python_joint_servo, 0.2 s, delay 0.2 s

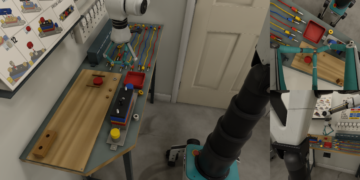R joints 89 37 -110 112 81 -71 -11, 524 -115 109, 0 0 -100, 4 100 0, 13, tips 0 -12 166, 12 6 167, -12 6 167. Torso joints 507. Base. Camera 317 540 663, 16 -68 -72, -98 -21 -3
arm.servo_j([1.558, 0.652, -1.927, 1.952, 1.412, -1.241, -0.199])
arm.gripper.move(0.013)
arm.move_thumb(0.000, -0.012, 0.166)
arm.move_index(0.012, 0.006, 0.167)
arm.move_middle(-0.012, 0.006, 0.167)
torso.move(0.507)
base.move(0.000, 0.000, 0.000)

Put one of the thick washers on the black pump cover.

arm.servo_j([1.538, 0.457, -1.905, 1.957, 1.405, -1.262, -0.021])
arm.gripper.move(0.000)
arm.move_thumb(0.000, -0.010, 0.166)
arm.move_index(0.009, 0.004, 0.165)
arm.move_middle(-0.008, 0.004, 0.165)
